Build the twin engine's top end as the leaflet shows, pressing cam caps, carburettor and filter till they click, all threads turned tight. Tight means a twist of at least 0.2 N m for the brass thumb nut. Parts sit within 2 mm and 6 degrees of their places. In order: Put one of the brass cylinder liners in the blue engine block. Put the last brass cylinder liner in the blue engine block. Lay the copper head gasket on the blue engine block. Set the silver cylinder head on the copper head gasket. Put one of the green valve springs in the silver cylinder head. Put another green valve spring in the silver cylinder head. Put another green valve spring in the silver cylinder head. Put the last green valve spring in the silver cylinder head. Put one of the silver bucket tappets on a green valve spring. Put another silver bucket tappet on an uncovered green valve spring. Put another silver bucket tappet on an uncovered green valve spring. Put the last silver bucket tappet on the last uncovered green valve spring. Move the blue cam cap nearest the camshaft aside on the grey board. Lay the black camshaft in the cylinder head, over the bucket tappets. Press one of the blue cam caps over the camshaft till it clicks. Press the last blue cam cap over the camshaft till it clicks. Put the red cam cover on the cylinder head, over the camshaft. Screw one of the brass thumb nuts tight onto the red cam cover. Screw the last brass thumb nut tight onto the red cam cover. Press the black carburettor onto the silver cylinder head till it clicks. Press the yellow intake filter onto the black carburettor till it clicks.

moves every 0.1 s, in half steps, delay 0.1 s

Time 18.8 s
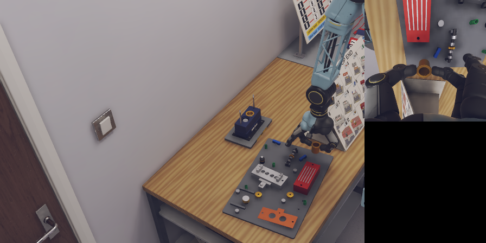C540 R582831588497600503418496557031t500469658i530598675m500523659r470598675e608651563

R419418564
R409428571e513494502
R402442575e495508516
R401452581
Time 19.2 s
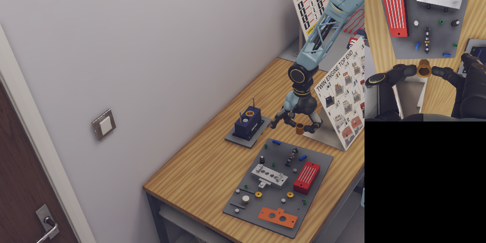C540 R567815599497600503418496557031t500469658i530595676m500523659r470595676e614646559

R396464581
R395472582
R394488585
R394502585
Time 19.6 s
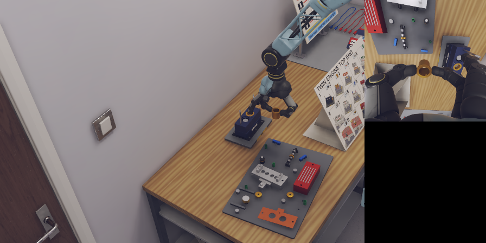C540 R546806616498600502418497557031t500469658i530595676m500523659r470595676e608652564

R398522580
R408544572
R430560555
R455562534
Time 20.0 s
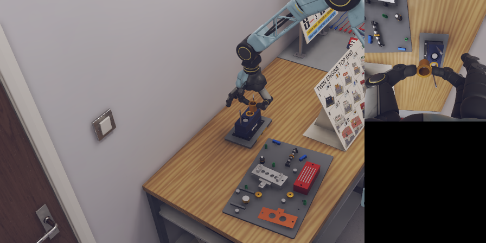C540 R526810632498600502418497557031t500469658i530595676m500523659r470595676e596665575

R478550514
R493536504
R498524501
R503514501
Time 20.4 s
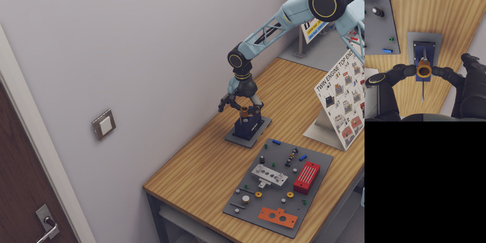C540 R520820636498600502418497557031t500469658i530595676m500523659r470595676e589675581

R502506499
hold
hold
hold
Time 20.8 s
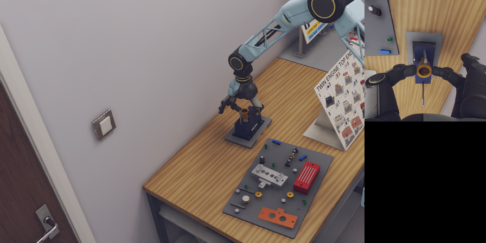C540 R520822636497600502418496557031t500469658i530595676m500523659r470595676e588676581

hold
hold
R501504502501500497500
R501508502504500495500
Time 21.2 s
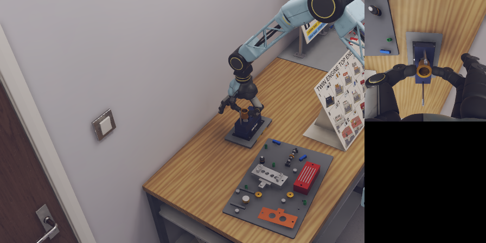C540 R520822636497600502418496557031t500469658i530595676m500523659r470595676e588676581

R499512503505500493500
R500510500
R500512500
R503514501
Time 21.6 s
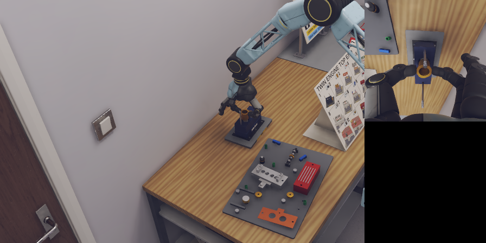C540 R520824637501600505418498557031t500469658i530595676m500523659r470595676e585677580

R500516500
R500518500
R500518500
R500516500
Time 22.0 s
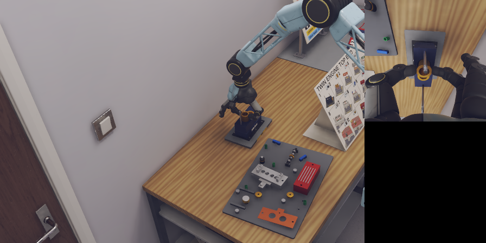C540 R520828637501600505418498557031t500469658i530595676m500523659r470595676e584679580

R500510500
R500508500
hold
hold
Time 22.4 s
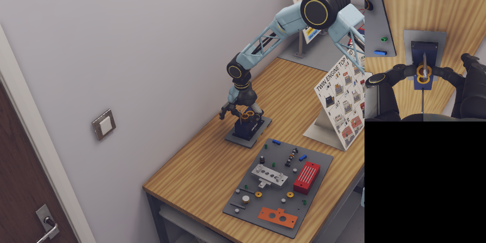C540 R520830637501600505418498557031t500469658i530595676m500523659r470595676e583680581

hold
Rt500504499m500494499
R500498500t500501500m500498500
R500496500t500499500m500500499
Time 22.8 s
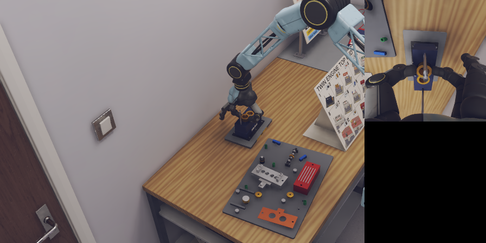C540 R520831637501600505418498557031t500469658i530595676m500524660r470595676e583681581

R500494500m500500499
R500488500t500499500m500500499
R502478499t500499500m500501500
R502460499t500497500i500507497m500505500r500507497
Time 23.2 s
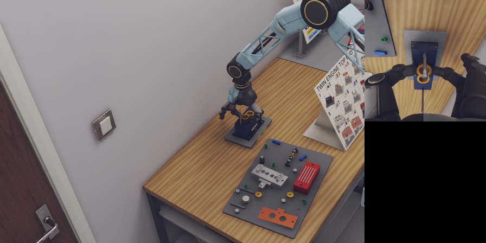C540 R520829637501600505418498557033t500468658i530595676m500525660r470595676e584680581

R501440497t500494501i500518490m500508500r500518490
R499416494500496500500t500494503i500520489m500509502r500520489
R500398484499488498500t500496502i500518488r500518488
R504398459499474498500i500512490r500512490
